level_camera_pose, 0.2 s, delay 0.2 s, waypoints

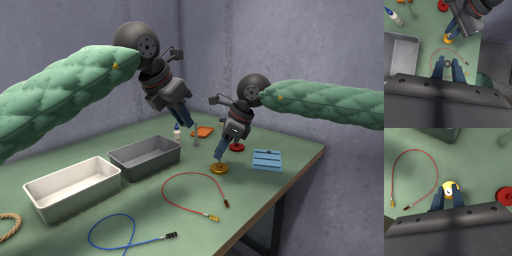R 67 327 629, -43 90 8, 20 0 98, 19. L -25 194 548, 39 86 33, 65 0 -76, 19. Camera 387, -1 36 93, 100 4 0
R517582407457590508520500598019 L494548387539586533565500424019

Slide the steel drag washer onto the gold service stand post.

R517583407457590509520500598017 L494549387539586533565500424017
